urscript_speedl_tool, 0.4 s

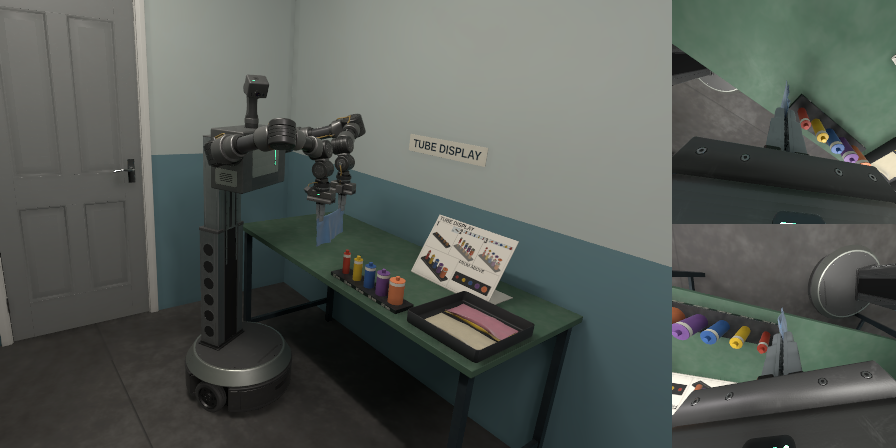R -28 555 1859, 0 100 0, -90 0 45, 2. L 65 555 2045, 0 100 0, 89 0 -45, 3. Base. Camera 1636, 2 30 95, 100 -7 0

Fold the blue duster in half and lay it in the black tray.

speedl(in_tool([0.000, 0.000, 0.000, 0.00, 0.00, 0.00]), a=5) # right
rq_move(255) # right
speedl(in_tool([0.000, 0.000, 0.000, 0.00, 0.00, 0.00]), a=5) # left
rq_move(243) # left
set_base([0.000, 0.000, -0.589])
